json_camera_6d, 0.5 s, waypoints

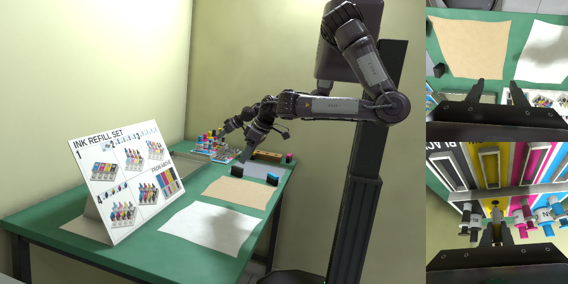R 33 -30 1771, -71 56 42, -37 20 -91, 16. L 118 57 1152, -39 85 36, -40 19 -90, 55. Base. Camera 499, 9 -97 -25
{"right": {"position": [0.033, -0.030, 1.771], "rotation": [0.594, 0.802, -0.070, -0.372, 0.197, -0.907], "gripper": 0.016}, "left": {"position": [0.118, 0.057, 1.152], "rotation": [0.829, 0.496, -0.259, -0.397, 0.195, -0.897], "gripper": 0.055}, "base": [0.000, 0.000, 0.000]}

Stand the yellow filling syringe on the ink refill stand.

{"right": {"position": [0.032, -0.015, 1.775], "rotation": [0.590, 0.804, -0.078, -0.384, 0.195, -0.903], "gripper": 0.012}, "left": {"position": [0.118, 0.057, 1.152], "rotation": [0.827, 0.495, -0.265, -0.401, 0.189, -0.896], "gripper": 0.055}, "base": [0.001, 0.000, 0.000]}
